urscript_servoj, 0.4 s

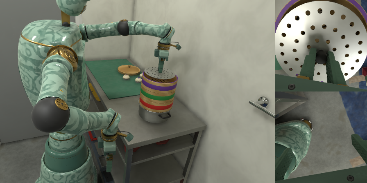R joints 46 91 -83 134 79 -72 71, 239 -382 891, -1 0 -100, 1 -100 0, 110. L joints 107 -1 -91 54 140 -118 86, 541 -15 1167, 1 0 -100, -17 -99 0, 20. Torso joints 391. Base. Camera 184 -1019 1579, 21 86 -47, 98 -18 10
servoj([0.8035, 1.5827, -1.4523, 2.3314, 1.3770, -1.2557, 1.2335]) # right
rq_move(0) # right
servoj([1.8730, -0.0131, -1.5934, 0.9507, 2.4519, -2.0546, 1.4927]) # left
rq_move(209) # left
set_torso([0.391])
set_base([0.000, 0.000, 0.0000])

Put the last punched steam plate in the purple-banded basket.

servoj([0.8027, 1.5840, -1.4532, 2.3290, 1.3762, -1.2516, 1.2292]) # right
servoj([1.8737, -0.0164, -1.5933, 0.9468, 2.4525, -2.0553, 1.4928]) # left
rq_move(255) # left
set_base([0.004, -0.013, 0.0000])
